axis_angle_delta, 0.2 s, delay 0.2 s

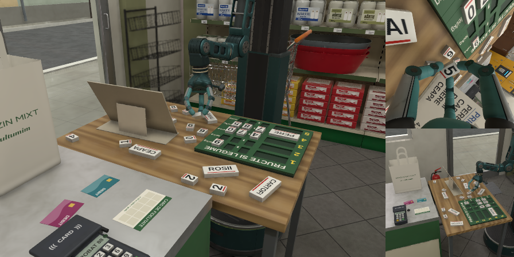R 471 72 69, 54 40 -74, 66 35 67, 32, tips 0 -24 153, 23 13 153, -20 12 152. Base. Camera 1302 751 500, -69 -59 -42, -65 76 0

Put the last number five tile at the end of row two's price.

position: 1.5 7.1 -0.3; rotation: 0.23 0.51 -0.83 38.2; gripper: 1.8; thumb: 0.0 0.3 -0.1; index: 0.0 0.0 0.0; middle: 0.5 -0.3 -0.2
base: 0.0 0.0 0.0
